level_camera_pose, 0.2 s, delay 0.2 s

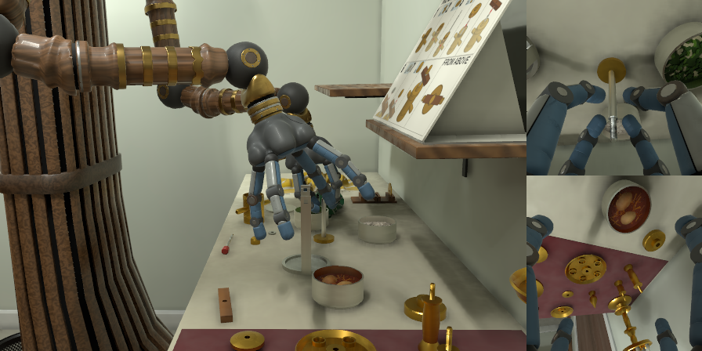R 77 232 834, 38 91 -18, 82 -42 -39, 195, tips 0 -110 179, 109 0 179, 0 109 179, -109 0 179. L 151 323 1254, 27 96 0, -59 17 79, 40, tips 0 30 179, 30 0 179, 0 -30 179, -30 0 179. Camera 1209, 0 19 98, 100 2 0
R519558458538591482582458461195t500500500i500500500m500500500r500500500 L538581563527596500441517579040t500500500i500500500m500500500r500500500

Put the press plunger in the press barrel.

R519558459 L538581563528596500441517579031t500495500i495500500m500505500r506500500
